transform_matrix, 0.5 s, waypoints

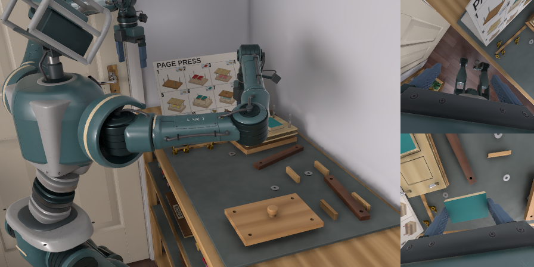R 481 -282 169, -1 1 -100, -39 -92 -1, 81. L 389 150 309, 0 0 -100, 0 -100 0, 110. Base. Camera -485 -1026 708, 64 63 -43, 69 -72 -4
right matrix: 0.921 -0.390 -0.012 0.481 -0.390 -0.921 0.011 -0.282 -0.015 -0.006 -1.000 0.169; gripper: 0.081
left matrix: 1.000 0.001 0.001 0.389 0.001 -1.000 0.001 0.150 0.001 -0.001 -1.000 0.309; gripper: 0.110
base: 0.000 0.000 0.000

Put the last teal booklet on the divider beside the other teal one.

right matrix: 0.930 -0.367 -0.003 0.614 -0.367 -0.930 0.015 -0.200 -0.008 -0.013 -1.000 0.151; gripper: 0.077
left matrix: 1.000 0.001 0.001 0.389 0.001 -1.000 0.000 0.150 0.001 0.000 -1.000 0.310
